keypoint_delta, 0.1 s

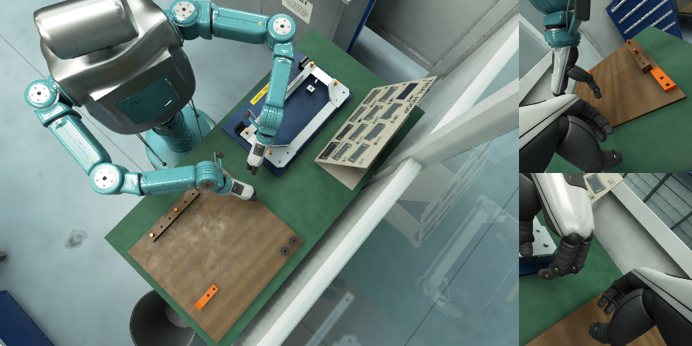R -53 1090 180, 0 100 0, 93 0 -36, 24, tips 15 27 124, 21 67 125, 4 66 126. L -13 1090 297, 0 100 0, 35 0 94, 25, tips 15 -27 124, 21 -67 125, 4 -67 125. Base. Camera 1201, 0 97 23, 100 0 0

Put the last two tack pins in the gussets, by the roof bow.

R499500501495499501504499497t500501500i500499500m500500500 L499499501499500495502500503t500500500i500500500m500501500 B484456434
